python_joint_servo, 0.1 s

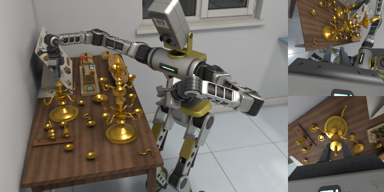R joints 126 68 -117 71 -80 100 51, 442 -506 1028, 0 0 -100, -77 -64 0, 33. L joints 96 62 -70 93 -39 88 -2, 409 185 1136, -12 -79 -61, -66 -39 64, 24. Torso joints 362. Base. Camera 1222 833 1743, -65 -58 -50, -67 75 -1
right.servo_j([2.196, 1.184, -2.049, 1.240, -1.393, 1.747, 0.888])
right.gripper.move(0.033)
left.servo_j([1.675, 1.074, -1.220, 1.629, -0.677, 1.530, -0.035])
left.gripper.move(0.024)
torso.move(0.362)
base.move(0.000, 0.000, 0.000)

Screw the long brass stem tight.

right.servo_j([2.223, 1.173, -2.103, 1.234, -1.370, 1.725, 1.361])
right.gripper.move(0.023)
left.servo_j([1.673, 1.073, -1.221, 1.629, -0.678, 1.529, -0.036])
torso.move(0.363)
